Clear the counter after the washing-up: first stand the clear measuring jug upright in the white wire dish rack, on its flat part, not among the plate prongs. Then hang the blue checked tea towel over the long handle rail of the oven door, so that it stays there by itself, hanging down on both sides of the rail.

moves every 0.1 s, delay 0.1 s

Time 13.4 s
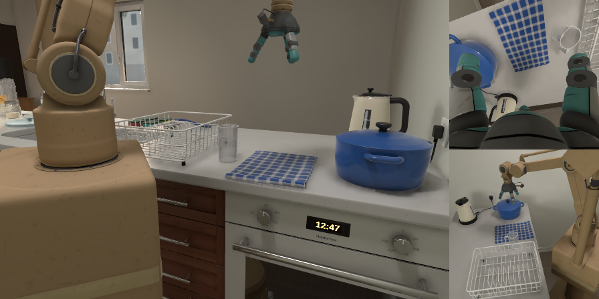C514 R540487477500600500465500594133t500420620i570540620m430540620e449414421

hold
R497503502500502500500t500504500i497498500m503498500
R492509505500506500500t500507500i494496500m506496500
R487515508500511500500t500510500i491495500m509495500
R483519511500514500500t500511499i491495499m509495499
R480523513500516500500t500506500i497498500m503498500
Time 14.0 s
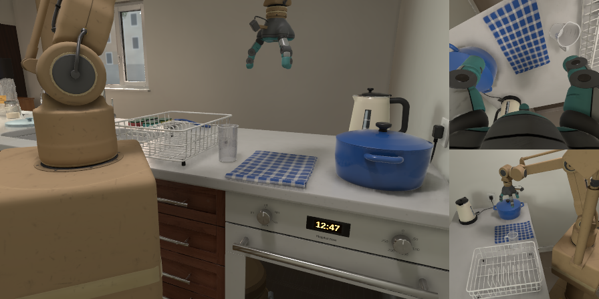C514 R536492480500600500476500597122t500428620i562536620m438536620e448414421

R478525514500518500500t500506501i493496501m507496501
R477526514500518500500t500501500i500500499m500500499
R477526514500518500500t500503499i497498499m503498499
R478526515500518501500t500504500i496497500m504497500
R478526515500518501500t500512500i485491500m515491500
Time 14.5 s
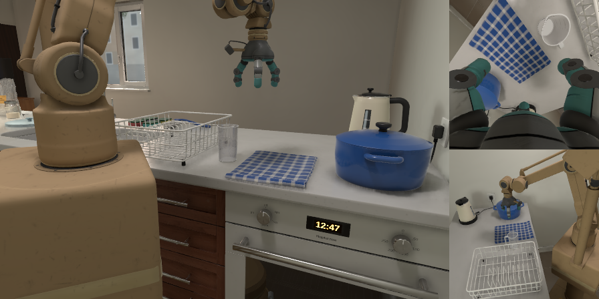C514 R523506488501600500510500600109t500435620i556533620m444533620e446414424

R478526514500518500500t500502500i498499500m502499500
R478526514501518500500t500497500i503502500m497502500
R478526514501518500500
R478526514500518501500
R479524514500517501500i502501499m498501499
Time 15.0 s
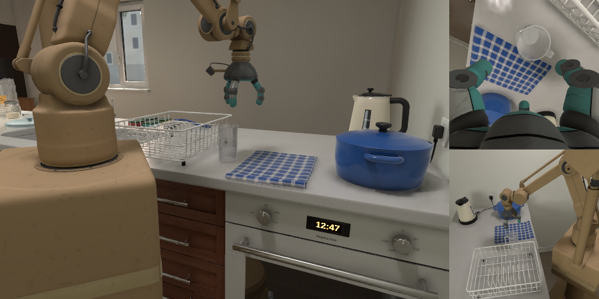C514 R511521496501600500543500590105t500436620i554531620m446531620e447415429

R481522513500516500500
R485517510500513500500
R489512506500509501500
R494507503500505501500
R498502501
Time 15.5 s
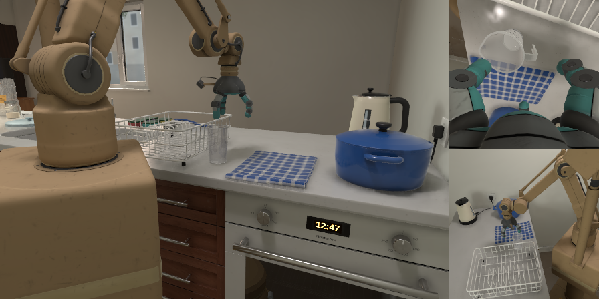C514 R503531501500600500564500577107t500436620i555532619m445532619e448418435

hold
hold
R498500499
R491500494500498500500
R483499487500497500500
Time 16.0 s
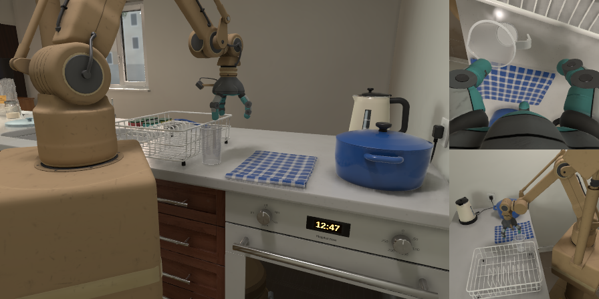C514 R502531501500600500564501577107t500436620i556532619m444532619e448418436

R476499481500496500500
R473499480500495500500
R476499483500496500500
R483499488500497500500
R492500494
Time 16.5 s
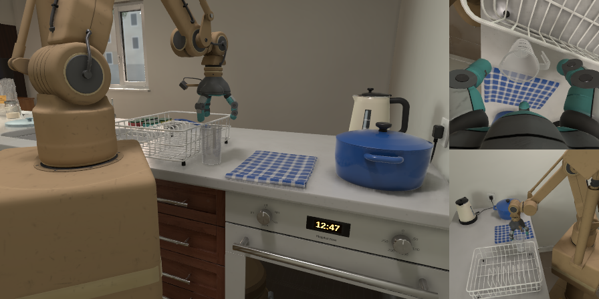C514 R490531492500600500558500581107t500436620i556532619m444532619e441414429

hold
hold
hold
R500506500500498500500i498499500m502499500
R500513500500496500500t500504499i495497500m505497500
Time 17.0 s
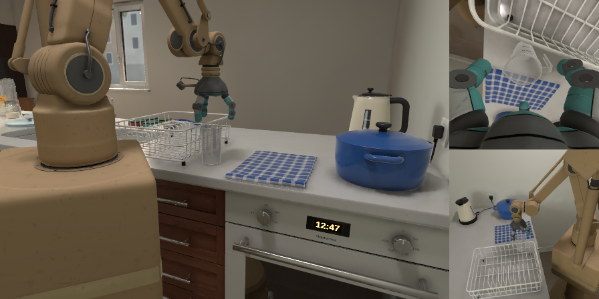C514 R488531491500600500557500582107t500436620i556532619m444532619e440413427

R500519501500495500500
R500522500500496500500t500504499i495497500m505497500
R500523500t500505500i495497500m505497500
R500527499t500506500i493496501m505497500
R500529500t500506500m505497500
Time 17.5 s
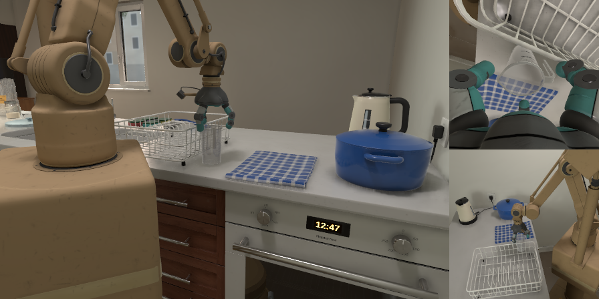C514 R488539491498600505553497585097t500441619i554531615m451528619e444416432

R500529500t500506500i490494506m505497500
R501501502500500500500t500500501i493496508m499501500
Rt500498500i490494510
Ri495497505
Rt500499500i499499502
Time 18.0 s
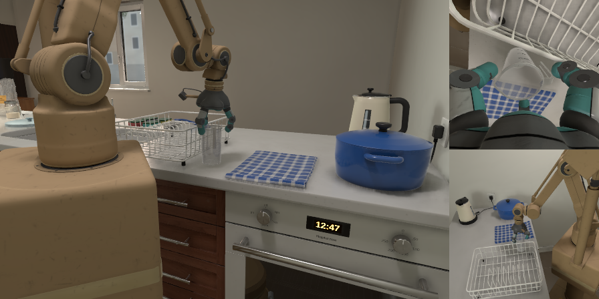C514 R489541492494599511553494584089t500445620i548528619m453527619e446416432

hold
R499499500497501499500t500502500i499500500m502499500
R499496499495506498500i498499499
R499494498493511497500t500505500i494497499m507496500
R499496498493512497500t500509499i489494498m511494499
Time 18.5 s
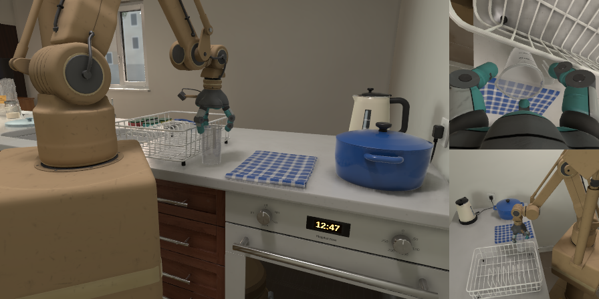C514 R488540491497600505558498581086t500446619i545526620m453527619e445416433

R499499499494510497500t500501500i501501500m501500500
R500503499496505498500
R501507498
R501509496500500500500
R501510495
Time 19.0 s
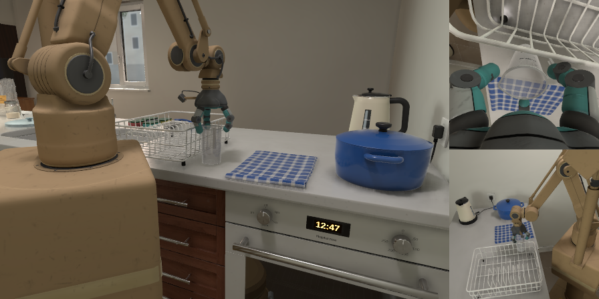C514 R489541491501600497567501574082t500448619i544525620m456526619e445417435

R501509497
R501509498
R500507499
R500505499
R500503500
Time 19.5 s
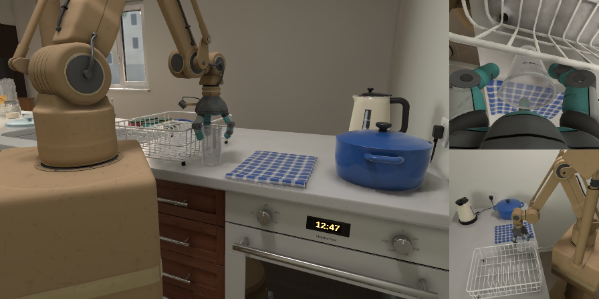C514 R489546489501600497567501574083t500448619i545526619m455526619e447419438

hold
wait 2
Rt500503500i497498500m503498500
Rt500505500i496498500m504498500
Ri496498500m504498500
Rt500505500i496498500m504498500
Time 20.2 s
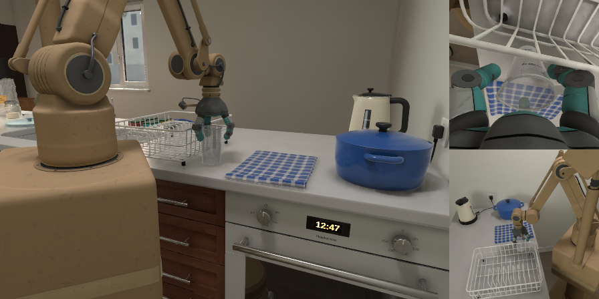C514 R489547489501600497567501574078t500451619i543525620m457525619e448419438

Rt500505500i496498500m504498500
Rt500505500i496497500m504498500
Rt500505500i496497500m504498500
Rt500505500i496497500m504498500
Rt500505500i498499500m504498500
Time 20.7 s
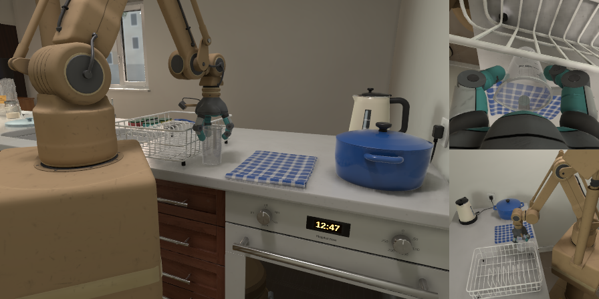C514 R489547489501600497567501574066t500457620i538522620m462522619e448419438

Rt500501500m501500500
Rt500504499i494496498m505497499
Rt500508497i489493496m510494496
Rt500510496i486492494m513493495
Ri487492495
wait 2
R500488499
